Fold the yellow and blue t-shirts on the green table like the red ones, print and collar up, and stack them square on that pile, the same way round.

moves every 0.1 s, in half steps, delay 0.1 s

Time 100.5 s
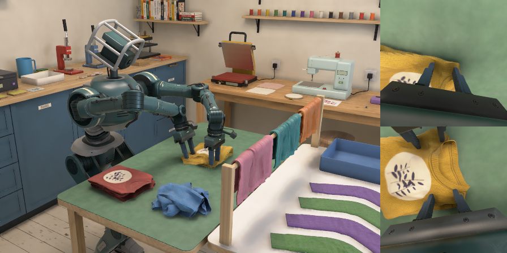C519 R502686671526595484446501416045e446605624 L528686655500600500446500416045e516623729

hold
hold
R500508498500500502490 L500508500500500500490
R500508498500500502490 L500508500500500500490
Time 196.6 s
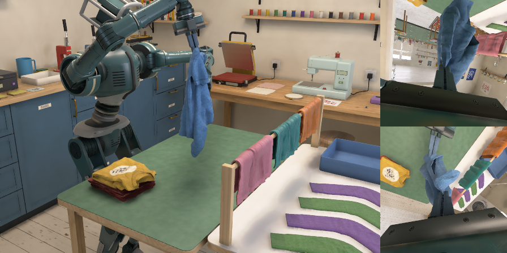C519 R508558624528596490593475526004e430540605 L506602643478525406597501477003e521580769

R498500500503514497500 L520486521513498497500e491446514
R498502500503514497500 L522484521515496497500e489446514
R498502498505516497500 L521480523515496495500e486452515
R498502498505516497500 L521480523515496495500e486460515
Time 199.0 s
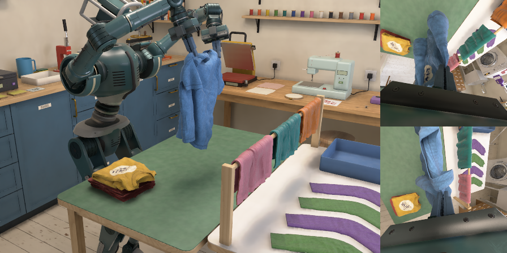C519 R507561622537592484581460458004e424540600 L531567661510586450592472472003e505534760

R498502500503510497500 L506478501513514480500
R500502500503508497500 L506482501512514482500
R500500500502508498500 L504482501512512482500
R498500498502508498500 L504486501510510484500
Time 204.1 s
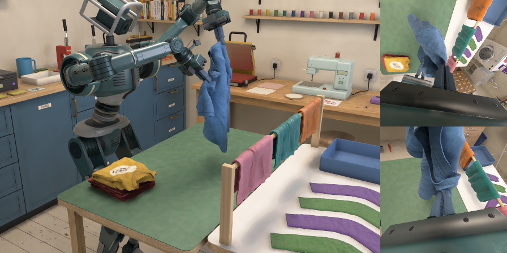C519 R522590647564571529567466434014e426564587 L535555664521589459580460455003e502530756

R500500500500500500540
R500500500500500500540
R500500500500500500538
hold
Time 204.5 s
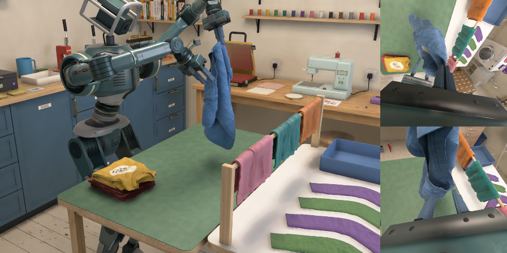C519 R522590647564571530567466434050e426564587 L535555664521589459580460455003e502530756

hold
hold
hold
hold
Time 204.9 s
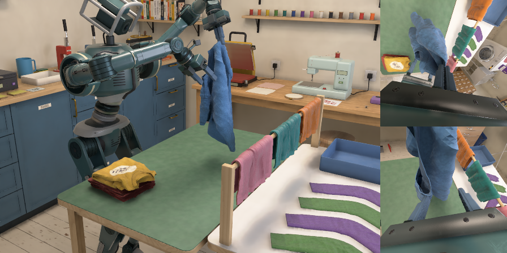C519 R522590647564571529567466434070e426564587 L535555664521589459580460455003e502530756

hold
R500500500502500500500
R495500495506502501500
R488500489512506501500
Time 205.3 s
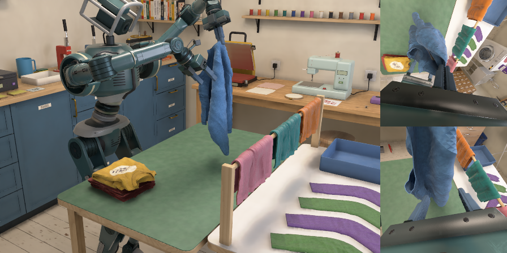C519 R521590647564570530567468433070e426565587 L535555664521589459580460455003e502530756

R483500486516510500500
R481500485521512499500
R479500483525514499500
R476500480527514500500
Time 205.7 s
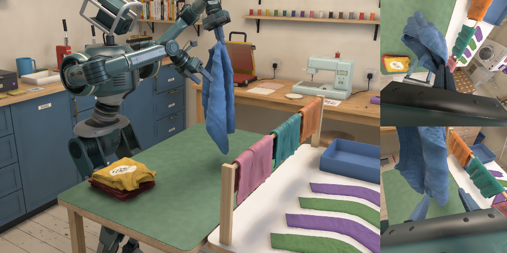C519 R518590644567565535561478424070e420568582 L535555664521589458580460455003e502530756

R474500480527516500500
R471500481529516500500
R469500481529514498500
R468502480528510494500
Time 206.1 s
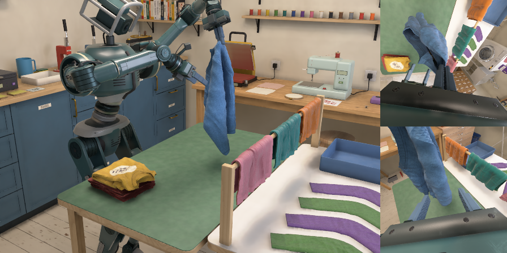C519 R512590639571558540552495415070e410573577 L535555664521589458580460455003e502530756

R468504480522504486500
R468510480517496479500
R469516483516494477500
R469520483516492477500
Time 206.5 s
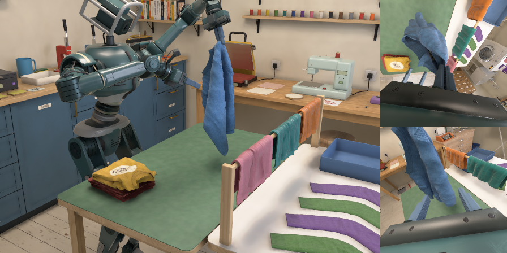C519 R504593635578539548552501415070e397582573 L535555664521589459580460455003e502530756

R469522485514492476500
R470524487513494478500
R472524489513494480500
R474522490510494482500
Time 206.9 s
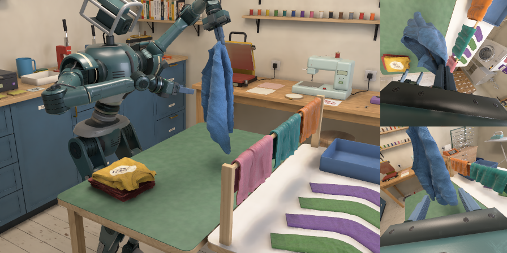C519 R498597632581524554556501417070e385592572 L534555664521589459580460455003e502530756

R479520491509496486500
R483518492507496487500
R491510496504498493500
hold
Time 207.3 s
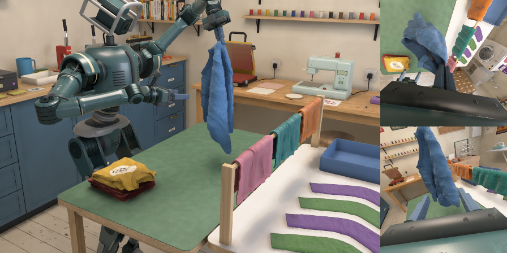C519 R495600630581514557557500418070e380600574 L534555664521589459580460455003e502530756

hold
R500500500
hold
hold
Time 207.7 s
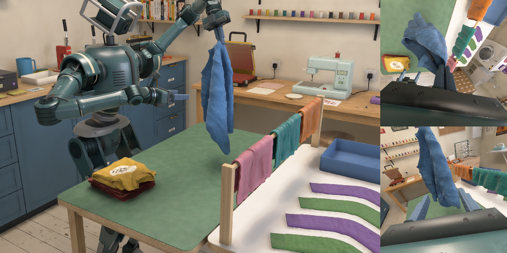C519 R495600630581514557557500418070e380600574 L535555664521589459580460455003e502530756

hold
hold
hold
hold
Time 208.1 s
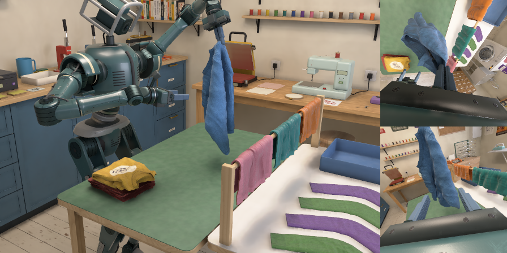C519 R495600630581514557557500418070e380600574 L535555664521589459580460455003e502530756

hold
hold
hold
L500500500500494502500
R500502500500500498500 L500500500499488506500e491490496
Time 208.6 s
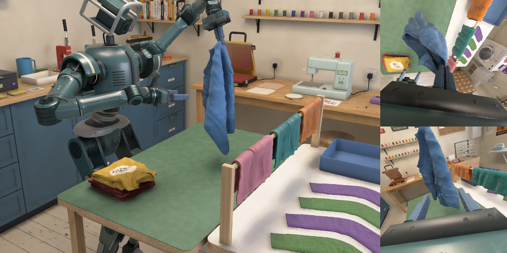C519 R495600630581514557557500418070e380600574 L535555664521589459581461456003e502530756

R500504500 L500498500500484508500
R500504500 L498498500498482510500
R500504500 L498500500498480510500
R500504500 L502500500497476512500
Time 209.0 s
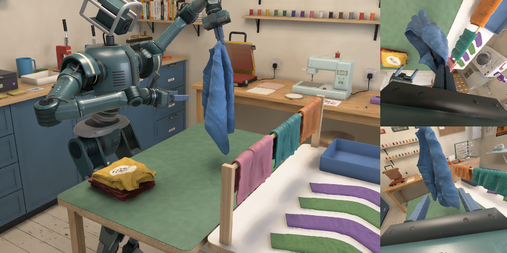C519 R495601630581513557557500418070e379601574 L534555664520590461588466468003e500528754

R500504500500502500500 L500500500497474514500
R500506500 L500500500497472514500
R500506502 L500500500497472514500e506504491
R500506500502500498500 L500498500496470516500
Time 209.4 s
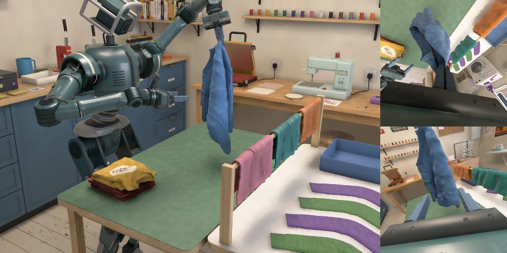C519 R495602631582513556557500418070e379601574 L534555664519591463596474487003e500528753

R500506500 L500500500498470516500
R500506500500502498500 L500500500498470516500
R500506500 L498500500499470514500
R500506500 L500500500499468514500
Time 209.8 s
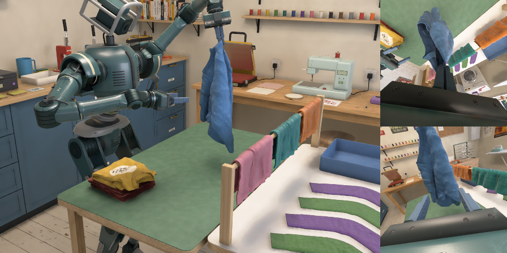C519 R495604631582512556556500417070e379602574 L534555664517592466598485509003e500528751

R500506500 L500500500501468513500
R500506500 L500500500501470513500e504502484
R500506500502502498500 L500500500501470513500
R500506500 L500500500501470513500
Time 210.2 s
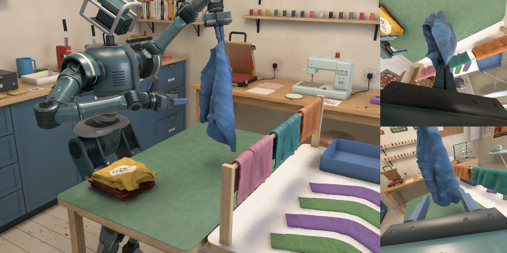C519 R495605631583511555556500417070e379603574 L534555664516594470595494531003e500527747

L500500500502474511500
R498504500 L500500500500476510500
R500506500 L500500500500476510500
L500500500500478508500
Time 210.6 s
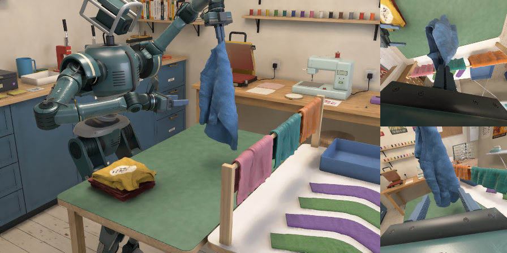C519 R495606631583511555555500417070e378604575 L534555664514596474587501550003e500527745

R500502500 L500500500502482509500
R500502500500502498500 L500500500501486506500
L500500500499490504500
R500502500500500500500
